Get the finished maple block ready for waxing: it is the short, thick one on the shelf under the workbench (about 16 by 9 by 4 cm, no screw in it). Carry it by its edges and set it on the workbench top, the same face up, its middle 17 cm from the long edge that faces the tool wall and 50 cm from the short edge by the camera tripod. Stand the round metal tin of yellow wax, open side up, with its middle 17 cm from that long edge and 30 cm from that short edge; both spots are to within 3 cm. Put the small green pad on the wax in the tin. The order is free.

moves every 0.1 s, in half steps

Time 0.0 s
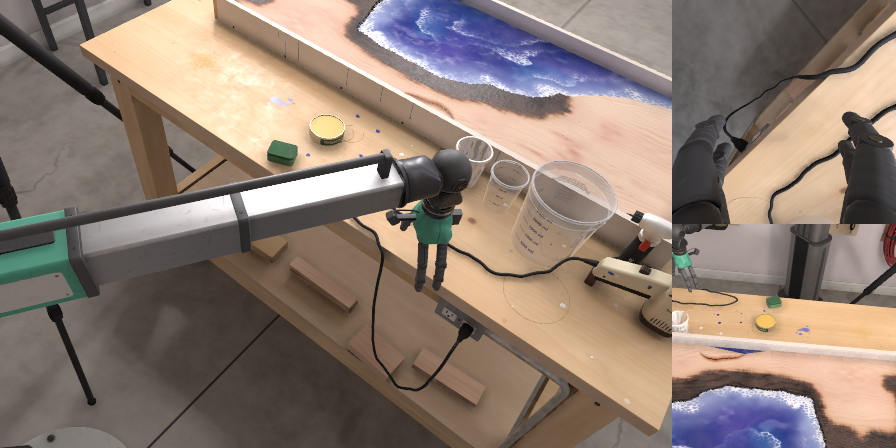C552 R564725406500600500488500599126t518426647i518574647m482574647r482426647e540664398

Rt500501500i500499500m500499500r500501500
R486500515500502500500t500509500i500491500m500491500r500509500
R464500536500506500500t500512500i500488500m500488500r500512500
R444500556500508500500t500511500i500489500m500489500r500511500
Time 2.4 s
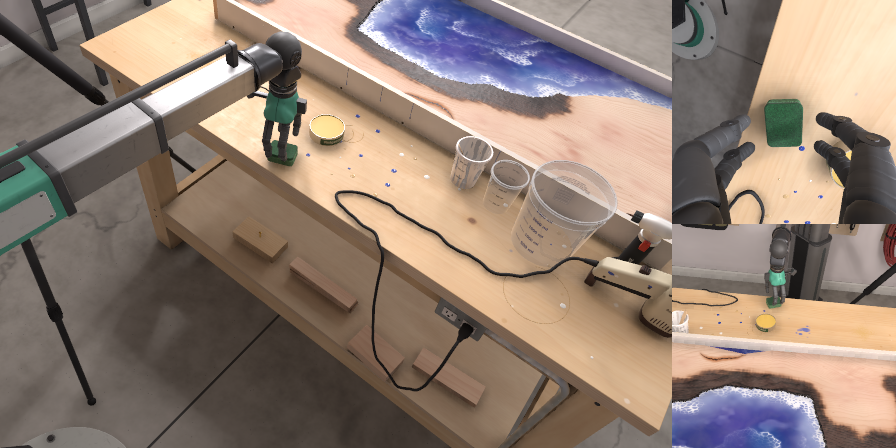C552 R489725482500600500526500596073t518455646i518544647m482544647r482456647e472664464

hold
R500500500
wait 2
R500506500
R500520500e500520500
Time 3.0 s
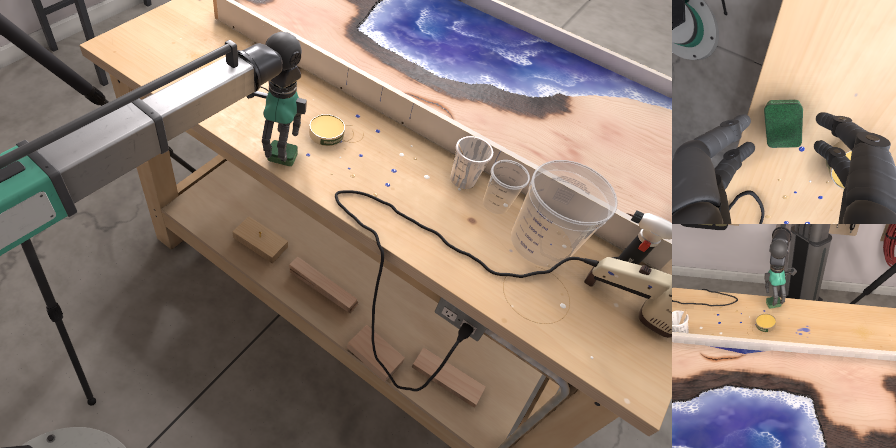C552 R489726482500600500526500596073t518455646i518544647m482544647r482456647e472664464

R500534500e500532500
R500538500e500536500
R500530500e500530500
hold
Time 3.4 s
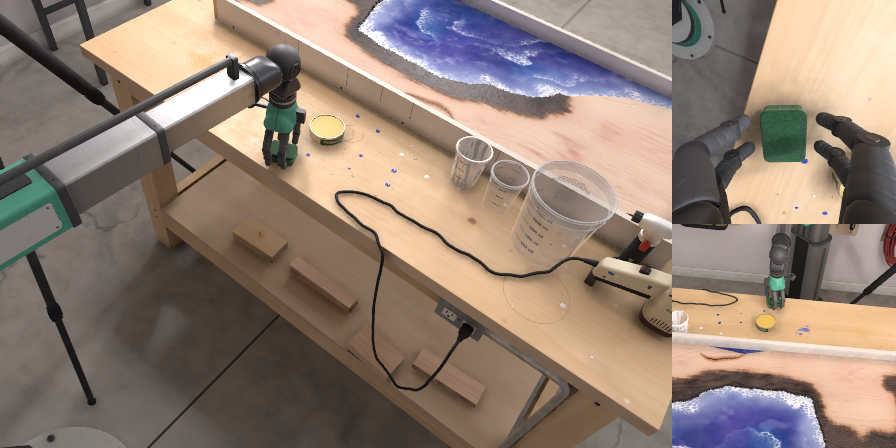C552 R489732482500600500526500596073t518455646i518544647m482544647r482456647e472671464

hold
hold
Rt500509500i500492500m500492500r500508500
Rt500512500i500488500m500488500r500512500
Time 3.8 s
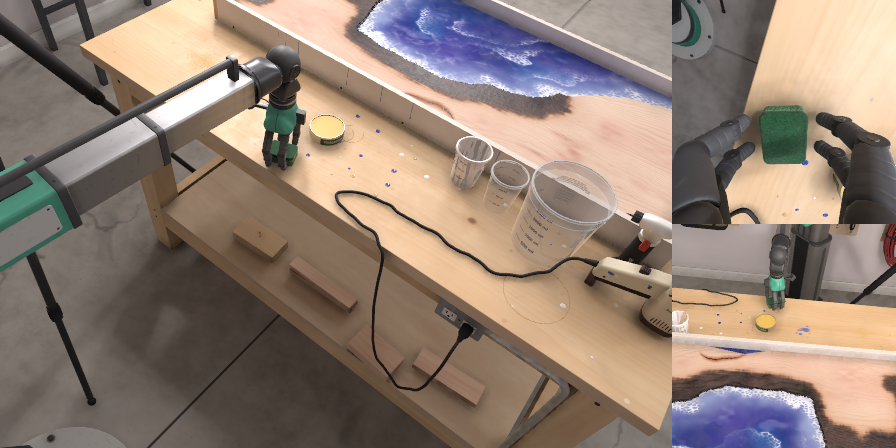C552 R489733482500600500526500596073t518455646i518544647m482544647r482456647e472671464

Rt500512500i500488500m500488500r500512500
Rt500512500i500488500m500488500r500512500
Rt500503500i500495499m500495499r500505499
Rt500502500i500497500m500497500r500503500
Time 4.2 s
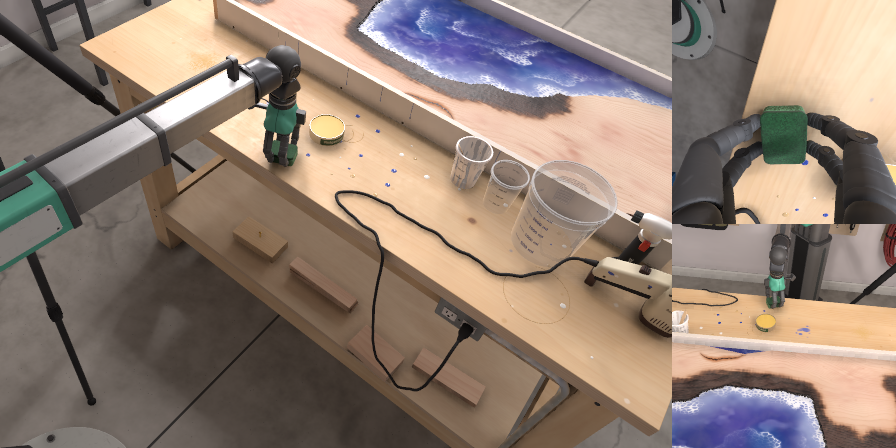C552 R489733482500600500526500596044t518470647i518530647m482530647r482470647e472671464

Rt500502499i500497499m500497499r500503499
Rt500507498i500491498m500491498r500509498
Rt500510498i500486497m500486497r500514497
Rt500510498i500486497m500486497r500514497
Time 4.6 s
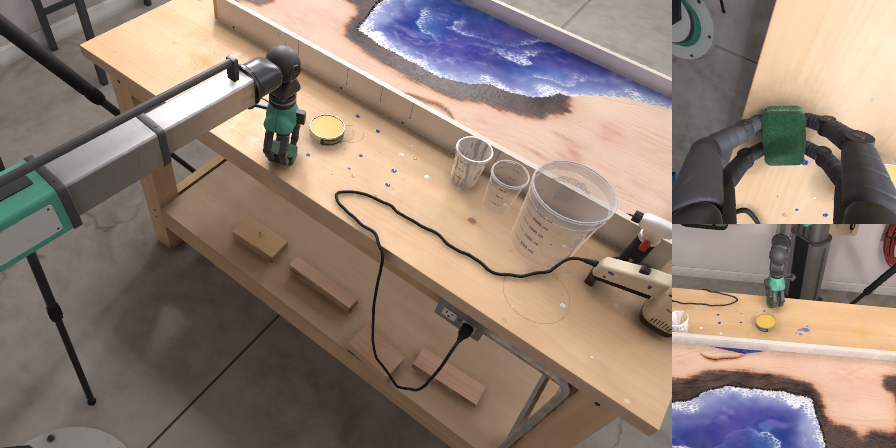C552 R489733482500600500526500596037t518473646i518526646m482527646r482473646e472671464

Rt500509498i500488497m500487497r500513497
Rt500508498i500489497r500511497
Rt500505500i500493499m500493499r500507499
Rt500503500i500496500m500496500r500504500
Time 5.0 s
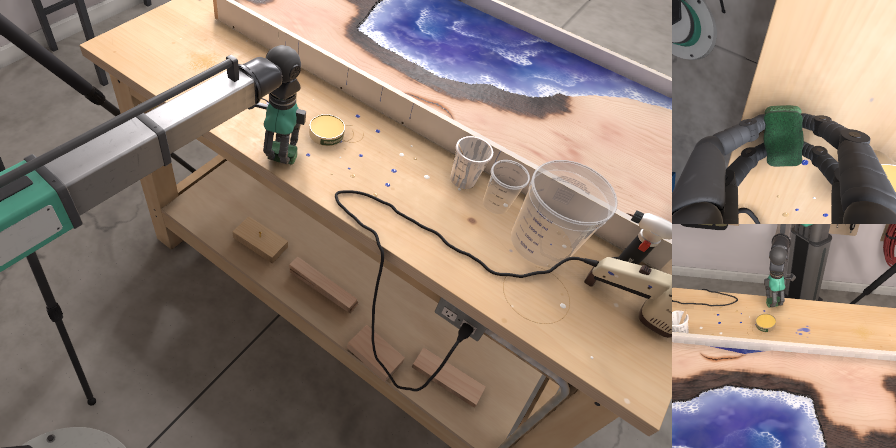C552 R489733482500600500526500596027t518478645i518521645m482521645r482478645e472671464

Rt500501500i500498500m500498500r500502500
Rt500502500i500498500
Rt500502500i500498500m500498500r500502500
R500496500t500501500i500499500m500498500r500502500
R500482500m500498500r500502500e500482500
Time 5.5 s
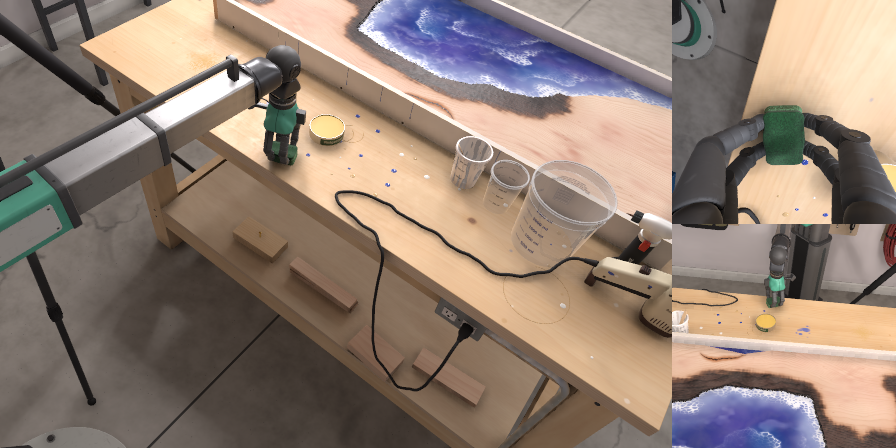C552 R489733482500600500526500596032t518476647i518524647m482524647r482476647e472671464

R500466500m500498499e500466500
R500458500i500498499e500458500
R500462500r500503499e500462500
R500474500e500474500
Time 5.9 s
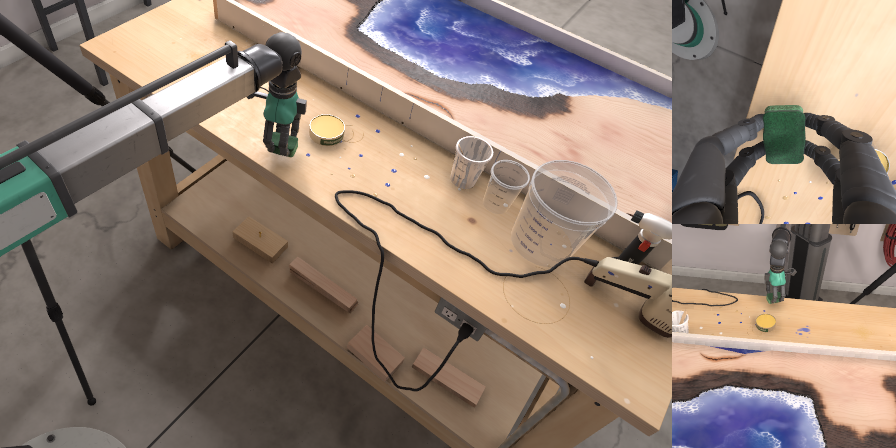C552 R489725482500600500526500596035t518475647i518526647m482526647r482475647e472663464

Rt500502500
Ri500497500m500497500
Rr500503500
hold
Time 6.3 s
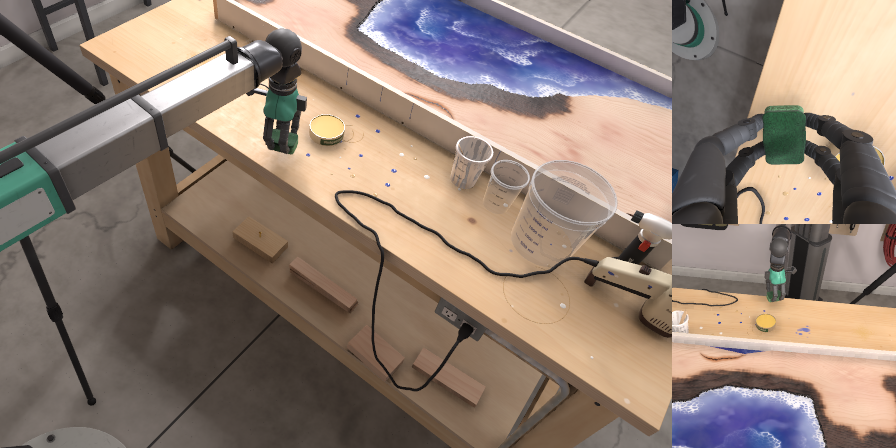C552 R489723482500600500526500596037t518475647i518527647m482527647r482474647e472662464

hold
Rr500503499
R509500507
R531500527
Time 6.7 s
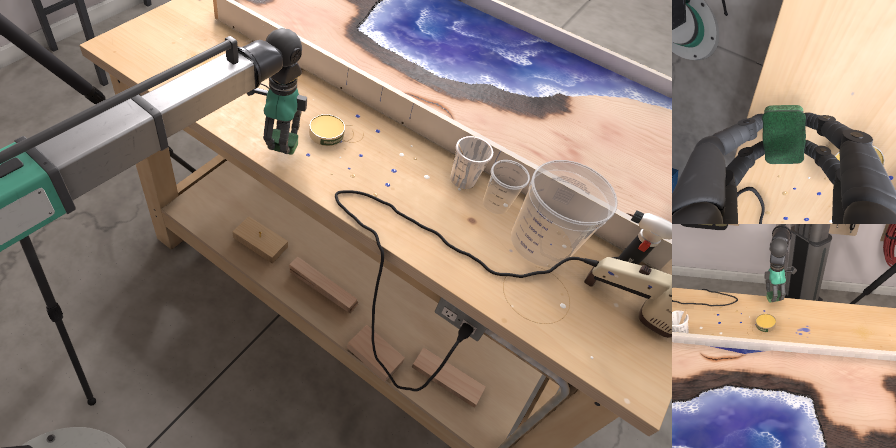C552 R490723483500600500526500596037t518474647i518527647m482527647r482473647e473662465

R555500546
R572502560
R576500564
R574500562
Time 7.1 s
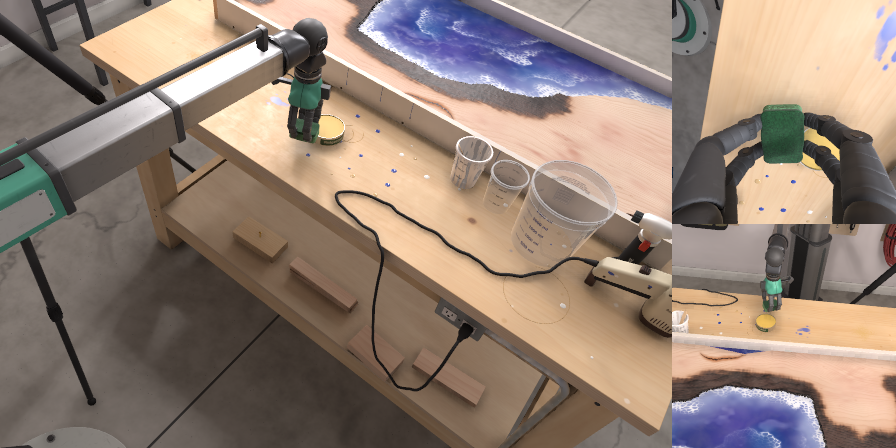C552 R504724495500600500526500596037t518474647i518527647m482527647r482473647e487662477

R565500553
R548500539
R529500525
R515500514
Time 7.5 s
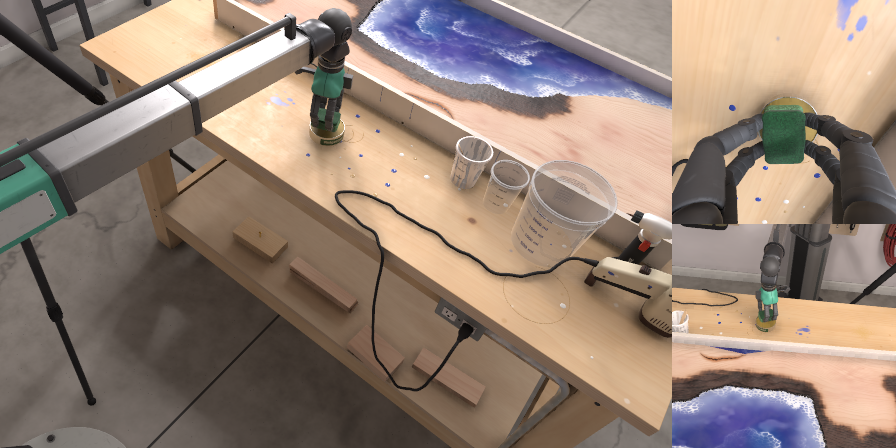C552 R515724505500600500526500596037t518474647i518527647m482527647r482473647e498662487

R508500505
hold
R500500500
hold
hold
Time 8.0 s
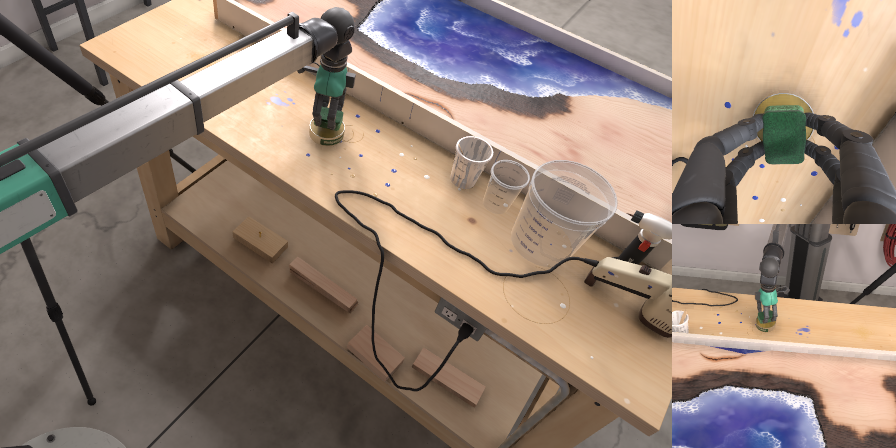C552 R516723505500600500526500596037t518474647i518527647m482527647r482473647e499662487

R500502500
R500512500e500512500
R500522500e500522500
R500522500e500522500
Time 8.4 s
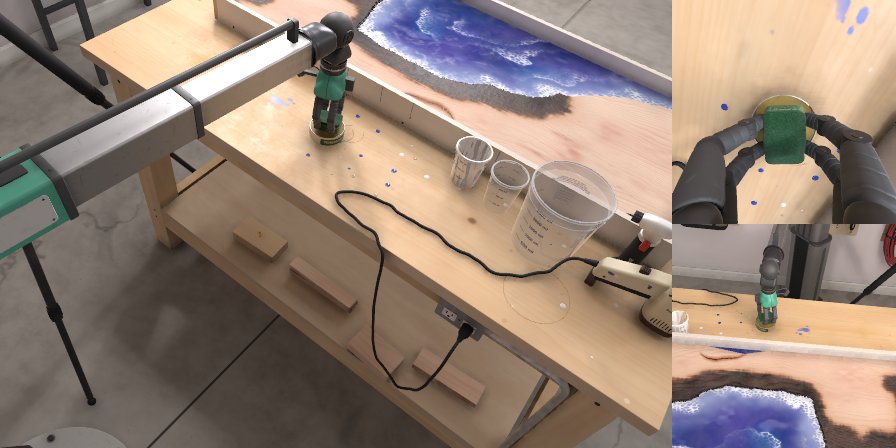C552 R516727505500600500526500596037t518474647i518527647m482527647r482473647e499664487

R500512500e500512500
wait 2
Rt500502499i500497499m500497499
Rt500493501i500506501m500505501r500494501
Rt500476501i500522501m500522501r500477501
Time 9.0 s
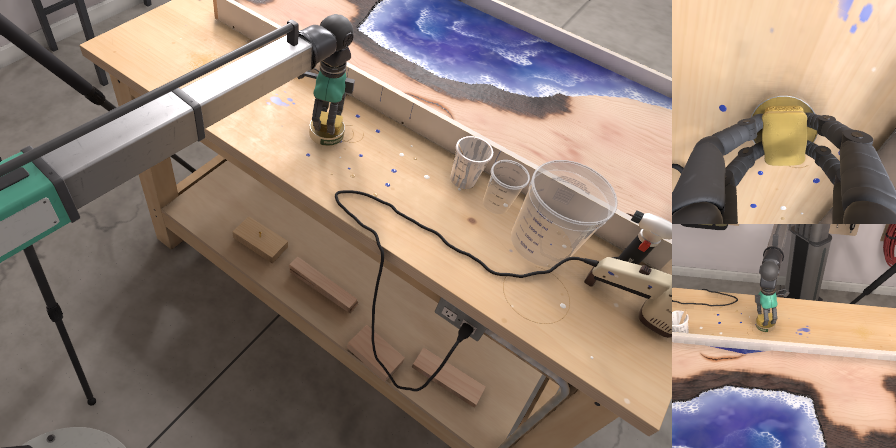C552 R516727505500600500526500596039t518473647i518528647m482528647r482473647e499666487

Rt500467500i500533500m500533500r500467500
Rt500471498i500529498m500529498r500471498
Rt500484498r500482498
hold
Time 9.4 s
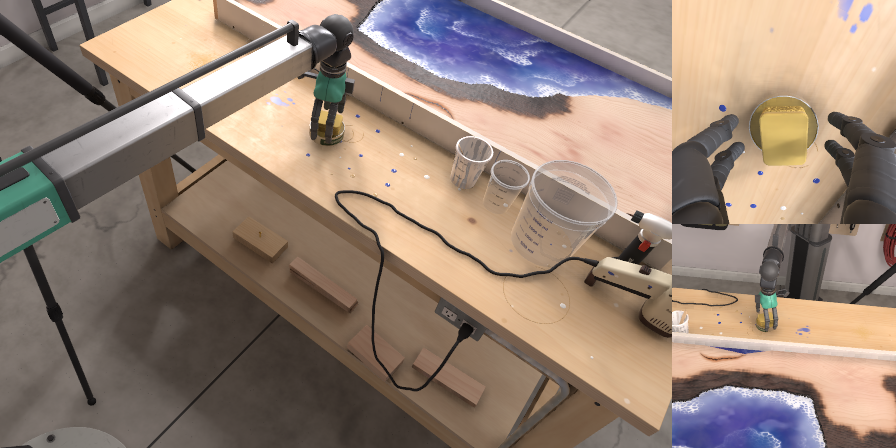C552 R516727505500600500526500596104t518440647i518559647m482559647r482441647e499666487

hold
Ri500501500m500501500
hold
hold
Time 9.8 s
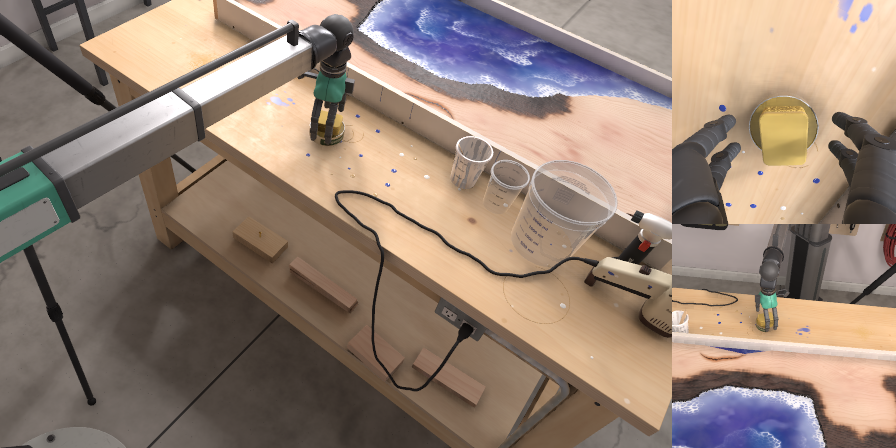C552 R516727505500600500526500596108t518438647i518562646m482562647r482438647e499666487

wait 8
R500502500
R500512500e500512500
R500526500e500526500
R500534500e500534500
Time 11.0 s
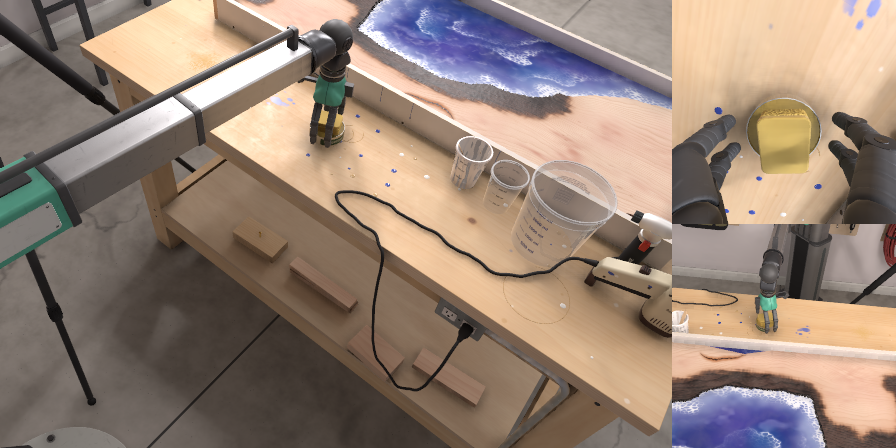C552 R516731505500600500526500596108t518438647i518562646m482562647r482438647e499669487

R500528500e500528500
hold
hold
hold
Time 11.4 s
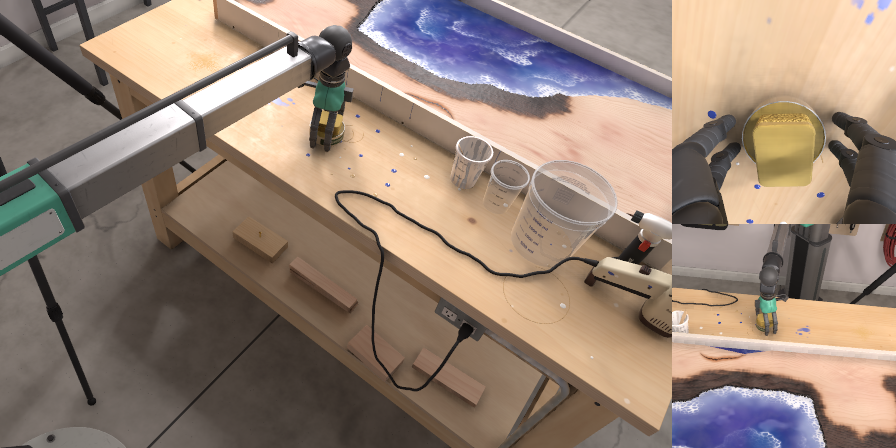C552 R516734505500600500526500596108t518438647i518562646m482562647r482438647e499672487

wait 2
Rt500509500i500491500m500491500r500508500
Rt500513500i500488500m500488500r500512500
Ri500488500m500488500r500512500
Rt500506500i500488500m500488500r500512500
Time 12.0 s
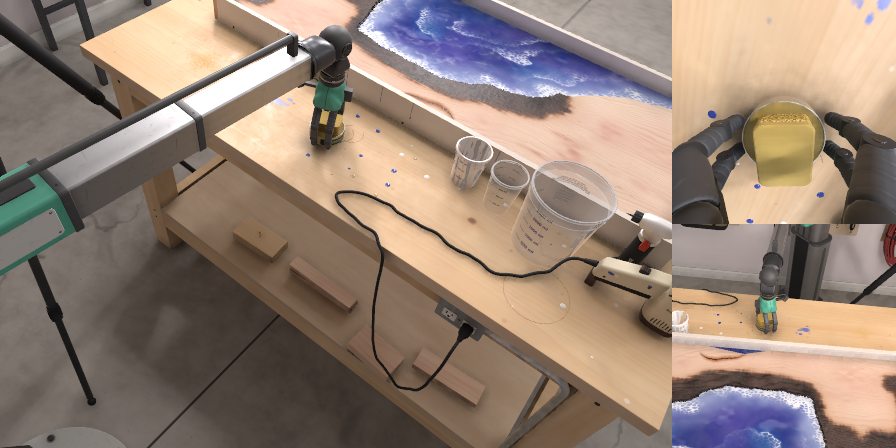C552 R516734505500600500526500596087t518449647i518552646m482552647r482448647e499672487

Rt500503500i500488500m500488500r500512500
Rt500503500i500495500m500495500r500510500
Rt500506500i500500501m500499500r500499500
Rt500508500i500501500m500501500
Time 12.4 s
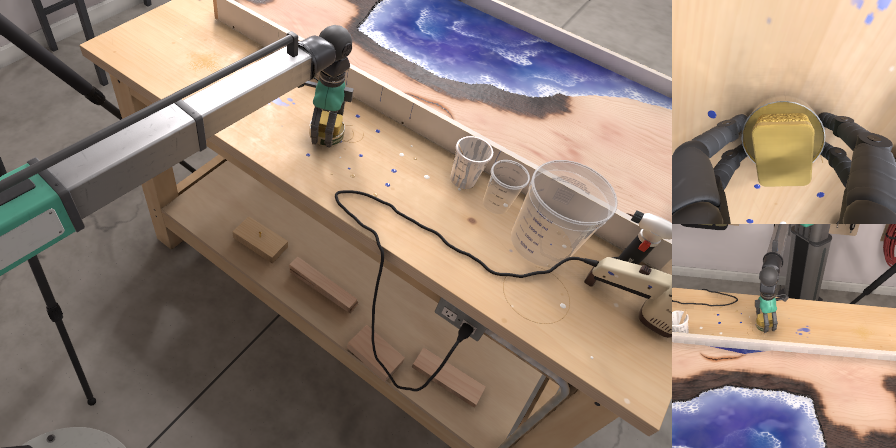C552 R516734505500600500526500596077t518454647i518546647m482545647r482454647e499672487

Rt500498500i500496500m500496500r500504500
Rt500504500i500484499m500485499r500515499
Rt500511499i500474496m500474496r500525497
Rt500516498i500472495m500472495r500529495
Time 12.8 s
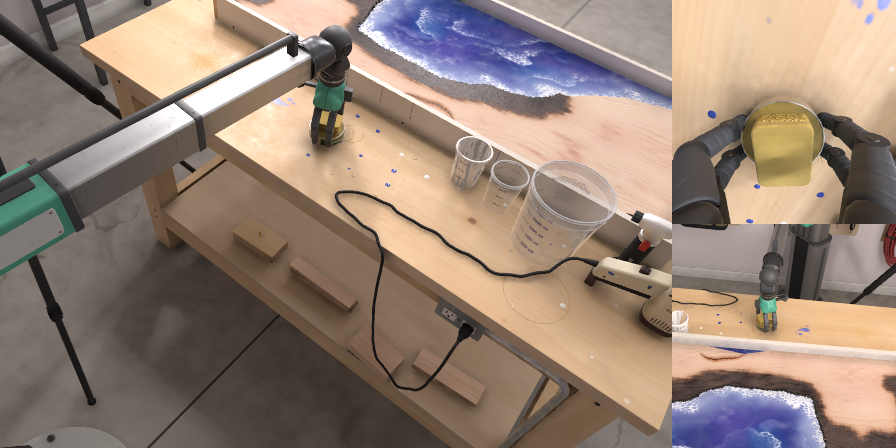C552 R516734505500600500526500596073t518454647i518543647m482543646r482454647e499672487

Ri500474496m500474496
Ri500475496m500475496
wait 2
R500496500
R500486500e500486500
R500474500e500474500
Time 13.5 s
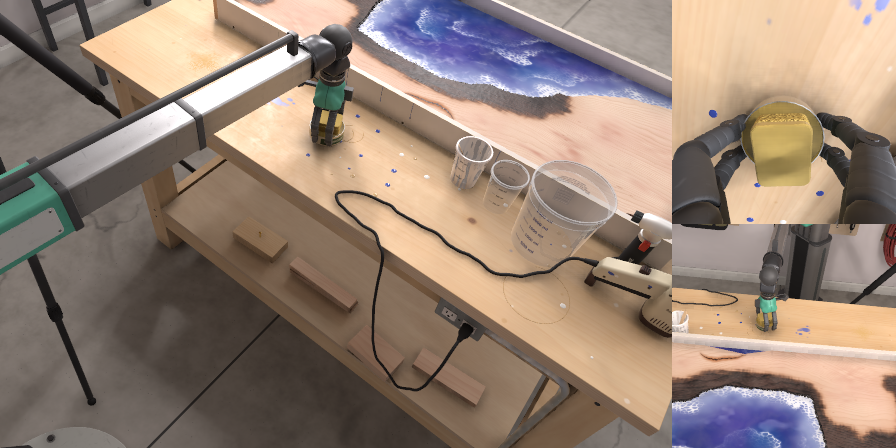C552 R516733505500600500526500596072t519455646i518543646m482542646r482454647e499671487

R498472500e500472500
R498482500e500484500
Re500496500
hold
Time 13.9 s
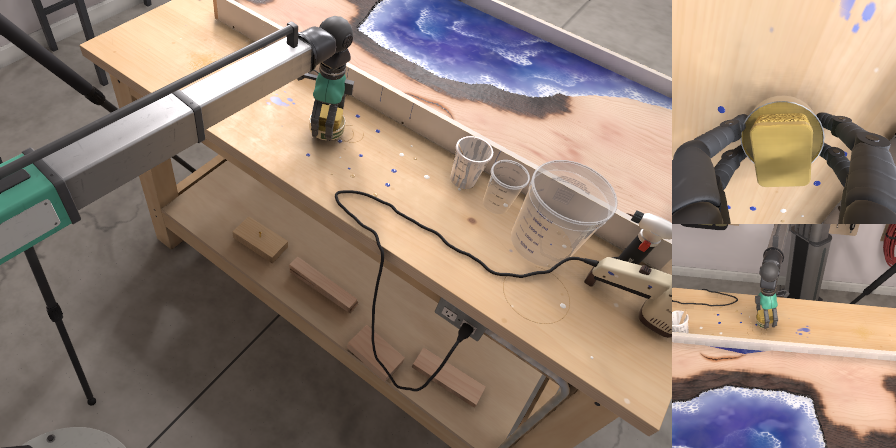C552 R516729505500600500526500596072t519455646i518543646m482542646r482454647e499667487

hold
R500500500
R500500502
R478500516500508500500
R452500533500516500500
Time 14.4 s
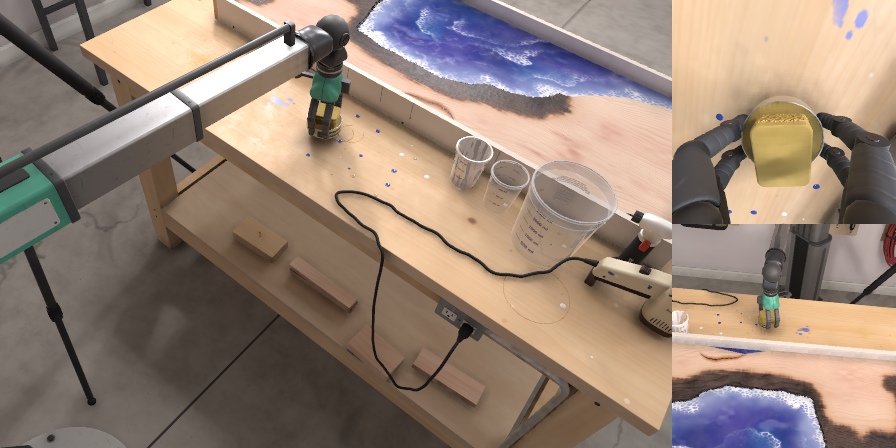C552 R513729508500600500530500595072t519455646i518543646m482542646r482454647e497667489

R428500549500522500500
R417500558500528500500
R411500563500530500500
R411500563500530500500
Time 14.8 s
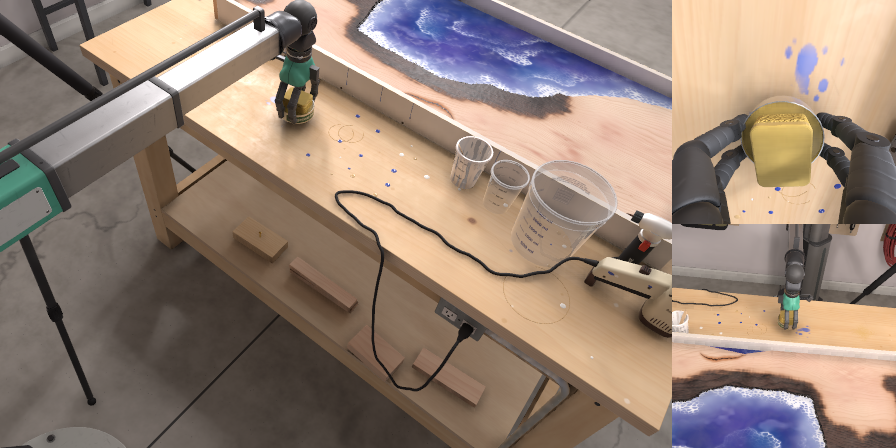C552 R494729521500600500550500587072t519455646i518543646m482542646r482454647e481667499

R411500563500530500500
R411500563500530500500
R411500563502528500500
R413500563502528500500
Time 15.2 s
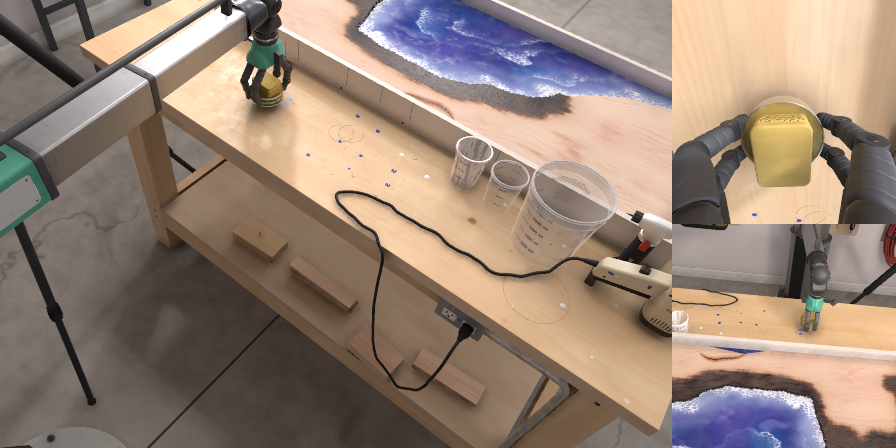C552 R477729533500600500566500575072t519455646i518543646m482542646r482454647e463667512

R413500561500530502500
R411500563500530502500
R411500563500530500500
R411500563500530500500
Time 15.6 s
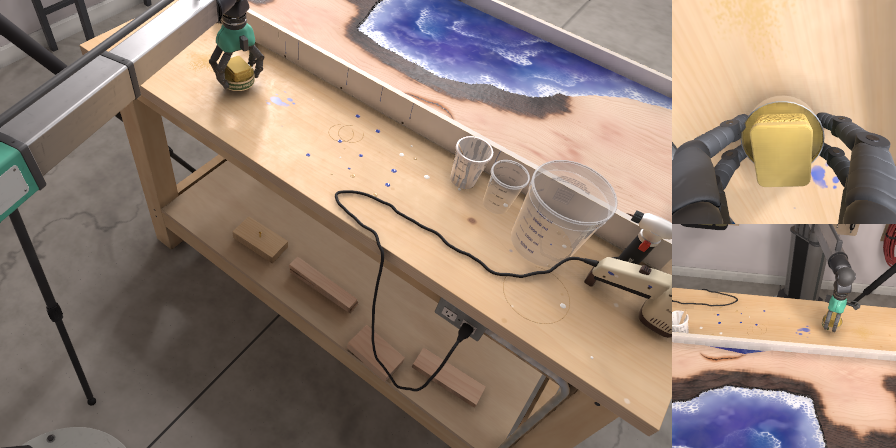C552 R457729547500600500581500558072t519455646i518543646m482542646r482454647e445667524

R411500563502530500500
R413500561502528500500
R417500558500526500500
R424500554500524502500
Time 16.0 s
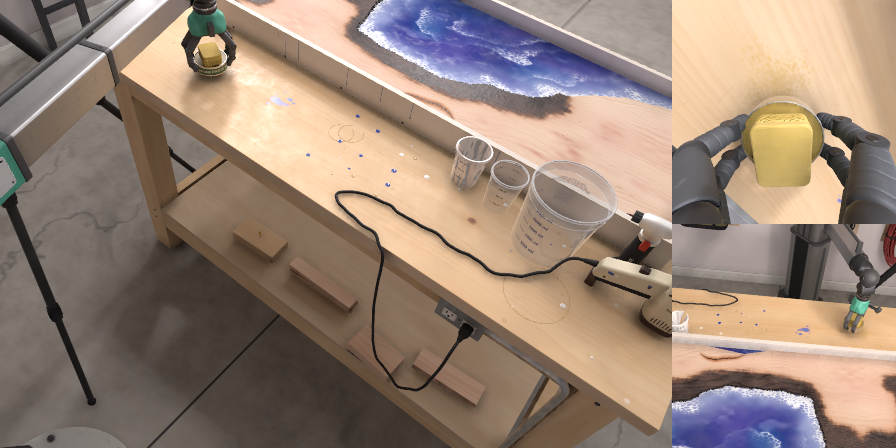C552 R435729562500600500593500537072t519455646i518543646m482542646r482454647e428667537

R439500544500516502500
R454500531500506500500
R476500516
R491500505
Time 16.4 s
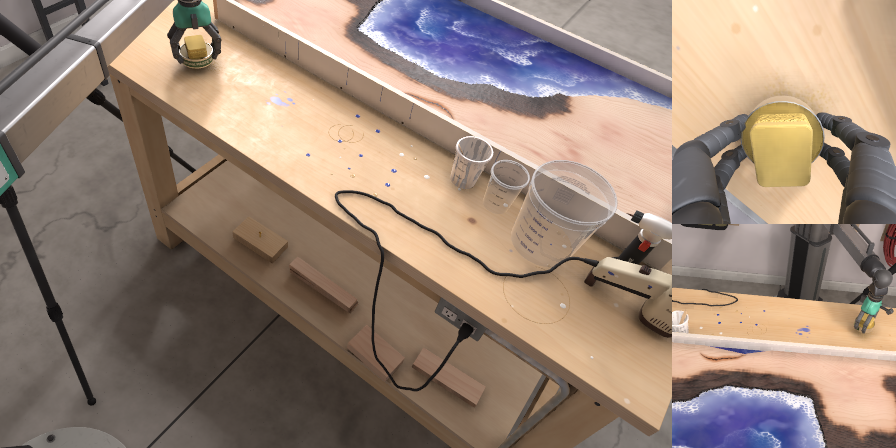C552 R427729567500600500595500532072t519455646i518543646m482542646r482454647e419667544

hold
hold
R500504500
R500514500e502514498
R500524500e500526498
